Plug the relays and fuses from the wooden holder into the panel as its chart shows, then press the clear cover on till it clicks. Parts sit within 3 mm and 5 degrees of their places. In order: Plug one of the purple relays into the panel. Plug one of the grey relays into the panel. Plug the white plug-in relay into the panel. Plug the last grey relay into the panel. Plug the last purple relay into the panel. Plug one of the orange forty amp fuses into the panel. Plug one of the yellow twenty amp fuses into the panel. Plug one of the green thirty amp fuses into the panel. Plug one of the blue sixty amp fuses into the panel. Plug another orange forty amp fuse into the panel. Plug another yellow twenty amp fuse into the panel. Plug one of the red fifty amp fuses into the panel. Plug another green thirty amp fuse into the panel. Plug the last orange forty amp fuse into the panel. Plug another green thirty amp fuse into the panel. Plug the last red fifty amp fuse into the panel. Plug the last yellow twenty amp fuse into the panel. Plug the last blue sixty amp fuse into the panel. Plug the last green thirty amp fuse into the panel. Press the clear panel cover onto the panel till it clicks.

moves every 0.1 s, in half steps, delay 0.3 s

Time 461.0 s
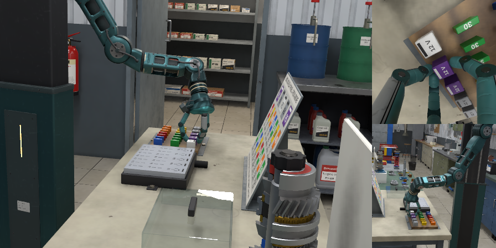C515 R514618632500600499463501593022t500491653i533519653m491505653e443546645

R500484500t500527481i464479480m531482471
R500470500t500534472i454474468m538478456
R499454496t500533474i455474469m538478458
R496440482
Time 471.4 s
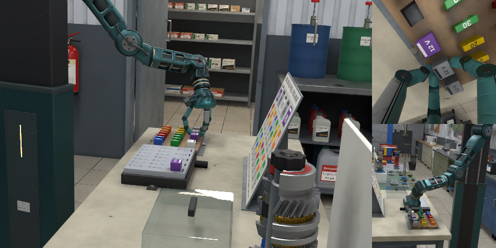C515 R517618655500600500463500593020t500492654i533519653m492505653e449541655

R499454496t500534472i456475470m538478457
R496440482i457475471m537479458
R493436462
R489450432
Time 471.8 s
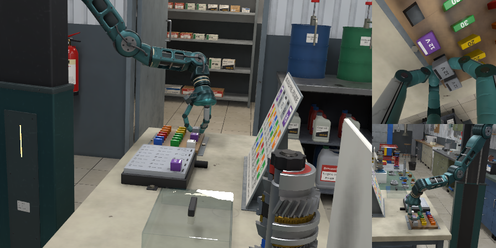C515 R517615655500600500463500593015t500495652i531518651m495503651e448542655

R485472406
R482488392
R482496390
R482500390
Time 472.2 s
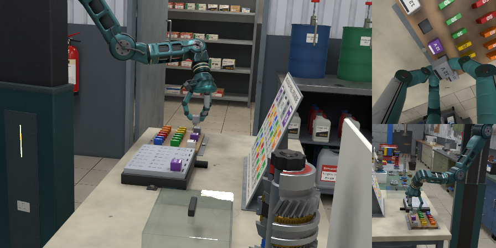C515 R515602646500600500463500593014t500495652i530518651m495503651e444545650

R483498389
R482500390
R482500390
R482500390
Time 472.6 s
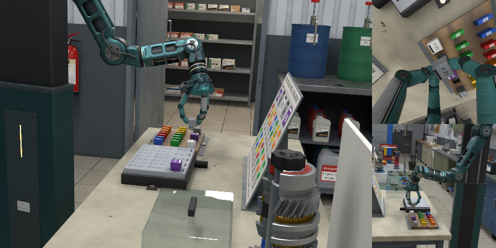C515 R512601623500600500463500593014t500495652i530518651m495503651e440548641

R483498389
R484498391
R482500392
R482498392
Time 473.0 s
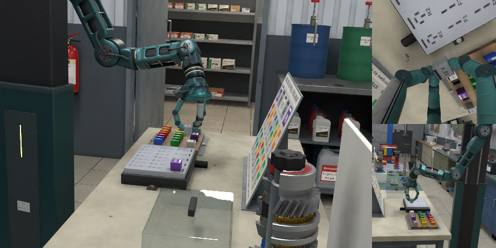C515 R508601599500600500463500593014t500495652i530518651m495503651e438548632

R482500398
R485504412
R488510426
R491520448
